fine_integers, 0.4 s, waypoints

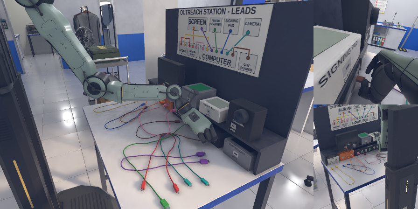R 681 -336 50, 45 -4 -89, -1 -100 4, 10, tips 22 36 129, 23 77 131, 8 53 89, -13 49 79. Camera 172 -937 566, 35 84 -42, 92 -39 -1
68142,-33618,4967,30190,-84,7208,988,2244,3590,12871,2338,7703,13060,797,5272,8916,-1348,4872,7935

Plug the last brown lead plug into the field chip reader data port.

64987,-36950,2736,29538,-2120,6923,214,2241,3950,12866,2418,6833,13065,796,5281,8936,-1352,4875,7895
